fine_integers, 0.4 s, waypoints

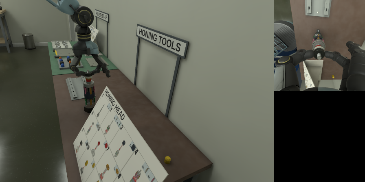R 623 -210 221, 4 -3 -100, 81 -58 5, 27, tips 0 -27 157, 30 94 176, 0 23 160, -30 95 176. Camera 15 -759 580, 80 36 -48, 45 -89 9
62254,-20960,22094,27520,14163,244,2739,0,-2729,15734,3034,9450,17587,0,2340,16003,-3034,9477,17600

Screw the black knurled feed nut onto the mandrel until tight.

62183,-20963,22076,30633,3920,72,1295,0,-2138,15511,3034,9402,17585,0,1134,15495,-3034,9512,17581
